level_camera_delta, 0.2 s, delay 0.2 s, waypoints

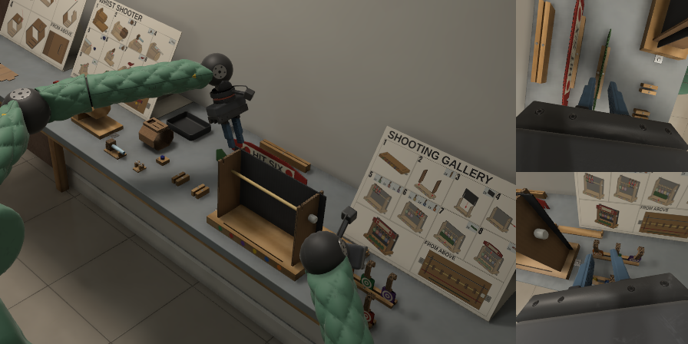R 240 982 1074, 38 61 70, 92 -13 -38, 30. L -17 1021 1558, 27 93 -25, -68 0 -73, 24. Base. Camera 1124, 3 58 81, 100 -4 0

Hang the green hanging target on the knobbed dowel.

R510510485503530511500 L500500499 B500500500
